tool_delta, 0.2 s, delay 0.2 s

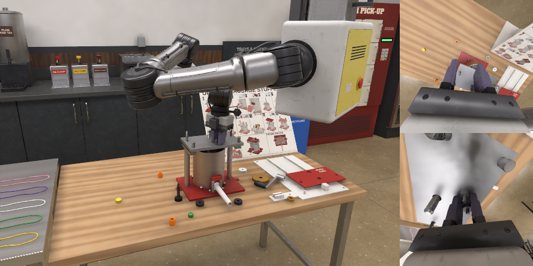R 76 410 1109, -3 100 2, 80 3 -60, 20. L -87 220 1189, -23 91 33, 82 0 57, 36. Base. Camera 631, 0 33 95, 100 -1 0

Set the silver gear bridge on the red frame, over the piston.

R505502504500501500490 L500502500500500500500 B500500500
